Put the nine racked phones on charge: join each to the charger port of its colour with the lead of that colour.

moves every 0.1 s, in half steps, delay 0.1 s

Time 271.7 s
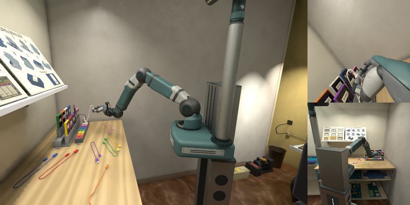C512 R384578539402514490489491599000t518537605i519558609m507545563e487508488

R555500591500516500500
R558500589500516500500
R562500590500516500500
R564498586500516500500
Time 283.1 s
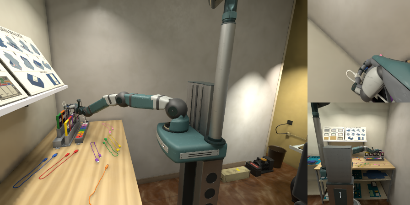C512 R327574539401500485485501599000t519537605i520558608m507545563e455545480

hold
hold
hold
R498518501t501519489i503481486
R497522499t501520488i503480485
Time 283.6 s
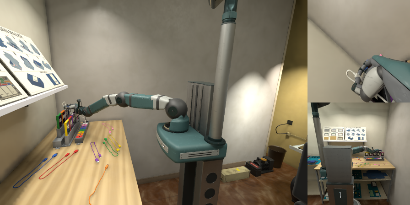C512 R327574539401500485485501599000t519537605i520558608m507545563e455545480

R497526499
R496528500
R497528499
hold
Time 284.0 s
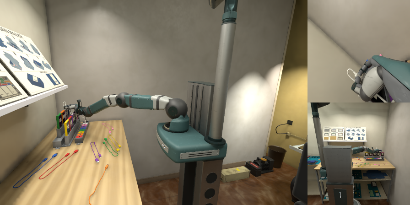C512 R327575540401499485485501599000t521538604i519558608m507545563e455547480

hold
hold
R497528497t500520488i505478485
R497530497
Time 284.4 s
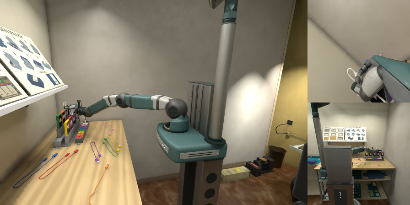C512 R327575540401500485485501599000t521538604i519558608m507545563e455547480

R496532495
R497532497t500520487
hold
hold
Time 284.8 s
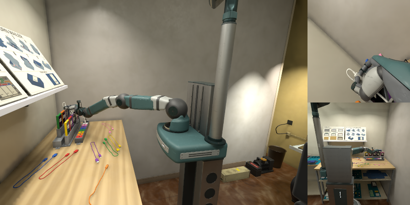C512 R327576539401499484484500599000t522538604i518558608m507545563e455548480

R497530497
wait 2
R497518499
R499508498
R499500498
R500496500
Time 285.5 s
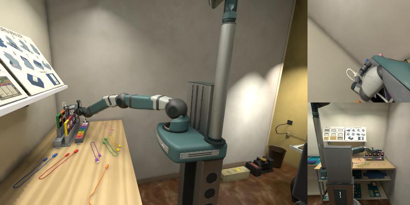C512 R327575539401500485485501599000t521539604i518558608m507545563e455546480

R500496500t500514492i504484489m500499502
Rt498503499i501495496m500499506
Rt498494502i500503499m500497509
R499498498t498493502i500504499m500499508
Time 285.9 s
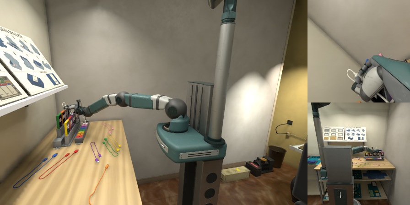C512 R327575539401500485485502599000t519537605i518559608m507544566e455545480

Rt498493502i499504500
R503500501t499492501i499507500m499501503
R521496504500502500500t499494500i499505500
R544488507500504500500t500495500
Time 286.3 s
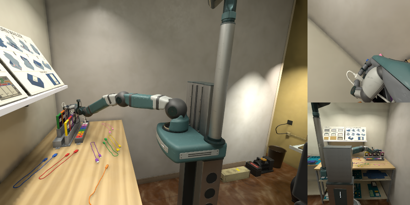C512 R327574539401500485485502599010t517529607i517565608m506543573e456541480

R563484510500506500500t500498500
R571484514500506500500t500501500
R581486516500508500500
R591490520500508500500m501501501
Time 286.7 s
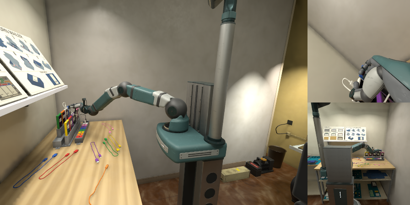C512 R341571542401500489489502599014t517526607i517567608m506543574e461523482

R596490522500510500500i500499500
R598490522500510500500
R600492516501510497500
R602492509503510492500t500498500i500502500
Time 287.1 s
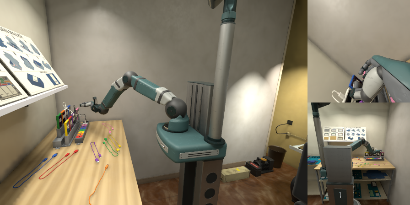C512 R360569547400500495495502600013t517527607i517566608m507544575e467512484

R595490494511508480500m499500500
R587488479521504467500
R568488465526500459500
R550490459526494454500
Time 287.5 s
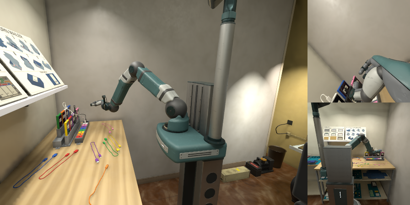C512 R383568545402518502501491600015t517526607i517568608m506544575e479494480

R534492457528490453500
R525492457528488453500
R521492457526486454500
R521494457526484454500
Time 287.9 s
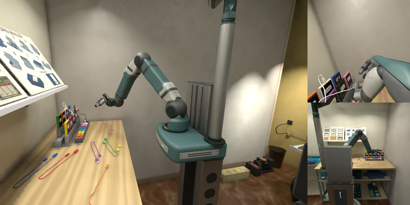C512 R390567537411546503490475596016t517526607i517568608m506544575e485485475

R521494457526482454500
R519494457525480457500
R519494457525478457500
R519496457525476457500
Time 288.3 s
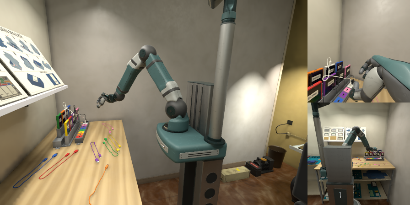C512 R396567529430572504467463587016t517526607i517568608m506544575e493477468

R520496459524474459500
R520496459524472459500
R520496461522472460500
R522498460523470462500
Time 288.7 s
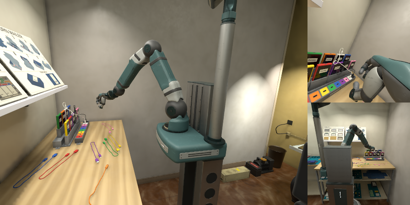C512 R402567519458590509437464568016t517526607i517568608m506544575e500471460

R522498460523468462500
R520498461523466462500
R523498462522466465500
R523498462520464465500
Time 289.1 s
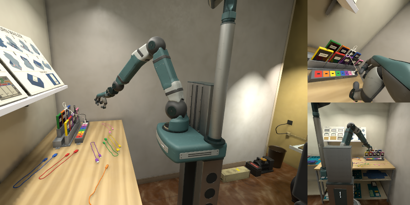C512 R408566511481596518414474544016t517526607i517568608m506544575e505469456

R523500462520464465500
R524500464519462468500
R521500467516466471500
R517500473512472477500
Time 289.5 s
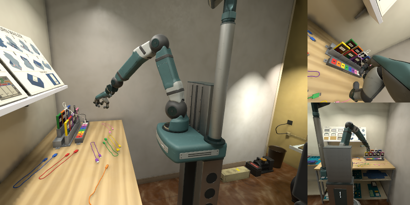C512 R414566504497595530402492516016t517526607i517568608m506544575e508467452

R509500485507484486500
hold
hold
hold
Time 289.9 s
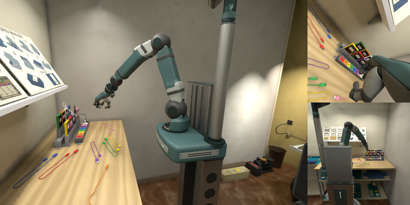C512 R416566502502594534400500506016t517526607i517568608m506544575e509467451

B496500500
B484500500
B472500500
B467500500
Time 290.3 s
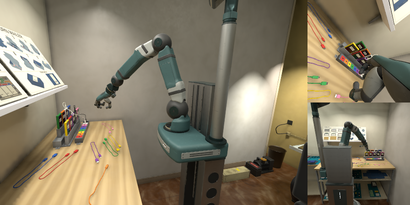C512 R419567502503594534400501506016t517526607i517568608m506544575e511467452

B476500500
B490500499
B500500495
B502500489
